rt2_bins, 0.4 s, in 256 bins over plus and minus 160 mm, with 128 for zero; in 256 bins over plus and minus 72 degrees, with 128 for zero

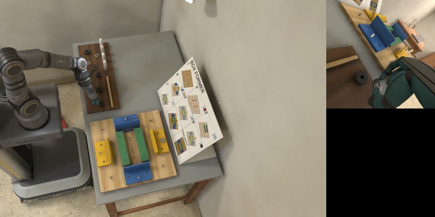R 355 7 54, 0 1 -100, 28 -96 -1, 11, tips 15 22 91, 15 53 92, 6 37 57. Base. Camera 381 -762 1375, 20 44 -88, 96 -25 9

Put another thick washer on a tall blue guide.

0 174 60 145 128 128 154 255 127 129 128 127 127 128 128 128 127 128 128 128
